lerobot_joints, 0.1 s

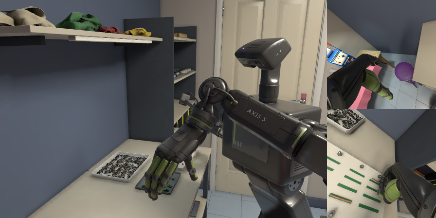R joints -47 19 90 82 64 -64 -27, -81 -713 26, 1 0 -100, 53 -85 1, 0, tips 18 38 106, 19 52 108, 7 44 65, -10 42 58, -22 41 53. L joints 102 40 -73 109 72 -96 66, 487 133 362, 0 0 -100, -100 0 0, 96, tips 15 12 123, 21 -106 124, 4 -106 125, -13 -107 122, -28 -104 102. Torso joints 458. Base. Camera 748 575 662, -46 -85 -24, -88 48 -1
{"right_j1.pos": -47.0, "right_j2.pos": 18.7, "right_j3.pos": 90.4, "right_j4.pos": 82.2, "right_j5.pos": 63.7, "right_j6.pos": -63.8, "right_j7.pos": -26.6, "right_grip.pos": 0, "right_thumb_x.pos": 17.9, "right_thumb_y.pos": 38.0, "right_thumb_z.pos": 106.5, "right_index_x.pos": 19.2, "right_index_y.pos": 52.3, "right_index_z.pos": 108.0, "right_middle_x.pos": 6.7, "right_middle_y.pos": 43.9, "right_middle_z.pos": 65.2, "right_ring_x.pos": -10.5, "right_ring_y.pos": 41.7, "right_ring_z.pos": 58.3, "right_little_x.pos": -21.8, "right_little_y.pos": 40.7, "right_little_z.pos": 52.7, "left_j1.pos": 101.7, "left_j2.pos": 39.8, "left_j3.pos": -73.0, "left_j4.pos": 109.4, "left_j5.pos": 72.0, "left_j6.pos": -96.4, "left_j7.pos": 65.7, "left_grip.pos": 100, "left_thumb_x.pos": 15.1, "left_thumb_y.pos": 12.0, "left_thumb_z.pos": 123.1, "left_index_x.pos": 21.1, "left_index_y.pos": -105.6, "left_index_z.pos": 124.2, "left_middle_x.pos": 4.0, "left_middle_y.pos": -106.2, "left_middle_z.pos": 125.3, "left_ring_x.pos": -12.5, "left_ring_y.pos": -106.9, "left_ring_z.pos": 121.5, "left_little_x.pos": -28.1, "left_little_y.pos": -104.4, "left_little_z.pos": 102.2, "t1.pos": 457.7, "forward.pos": 0.0, "left.pos": 0.0, "turn_left.pos": 0.0}

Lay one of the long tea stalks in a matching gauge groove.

{"right_j1.pos": -47.0, "right_j2.pos": 18.6, "right_j3.pos": 90.3, "right_j4.pos": 82.1, "right_j5.pos": 63.9, "right_j6.pos": -63.7, "right_j7.pos": -27.0, "right_grip.pos": 0, "right_thumb_x.pos": 18.2, "right_thumb_y.pos": 42.2, "right_thumb_z.pos": 104.1, "right_index_x.pos": 19.8, "right_index_y.pos": 48.9, "right_index_z.pos": 105.7, "right_middle_x.pos": 6.7, "right_middle_y.pos": 43.9, "right_middle_z.pos": 65.1, "right_ring_x.pos": -10.6, "right_ring_y.pos": 41.8, "right_ring_z.pos": 58.3, "right_little_x.pos": -21.4, "right_little_y.pos": 40.8, "right_little_z.pos": 52.5, "left_j1.pos": 101.7, "left_j2.pos": 39.8, "left_j3.pos": -73.0, "left_j4.pos": 109.4, "left_j5.pos": 72.0, "left_j6.pos": -96.4, "left_j7.pos": 65.7, "left_grip.pos": 100, "left_thumb_x.pos": 15.1, "left_thumb_y.pos": 12.0, "left_thumb_z.pos": 123.1, "left_index_x.pos": 21.1, "left_index_y.pos": -105.6, "left_index_z.pos": 124.2, "left_middle_x.pos": 4.0, "left_middle_y.pos": -106.2, "left_middle_z.pos": 125.3, "left_ring_x.pos": -12.5, "left_ring_y.pos": -106.9, "left_ring_z.pos": 121.5, "left_little_x.pos": -28.1, "left_little_y.pos": -104.4, "left_little_z.pos": 102.2, "t1.pos": 457.7, "forward.pos": 0.0, "left.pos": 0.0, "turn_left.pos": 0.0}
